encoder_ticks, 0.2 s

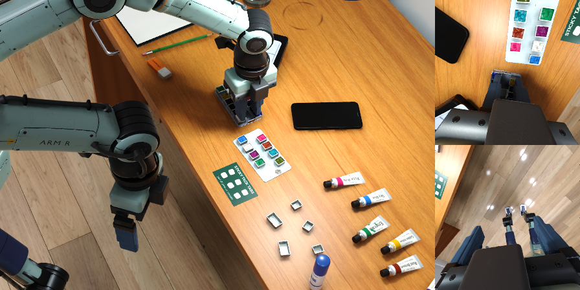R joints -52 36 -23 86 -9 64 35, 360 54 194, 0 0 -100, 0 -100 0, 94. L joints 23 43 -4 64 -12 56 -68, 438 448 32, 2 -1 -100, -71 -70 -1, 25. Torso joints 286. Camera 613 -458 1165, -15 57 -81, 96 29 3
1458,2455,1790,3028,1944,2781,2451,94,2315,2535,1998,2778,1911,2690,1275,25,286

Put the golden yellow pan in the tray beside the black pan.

1458,2455,1790,3027,1944,2781,2451,94,2305,2542,1987,2786,1895,2671,1286,25,286
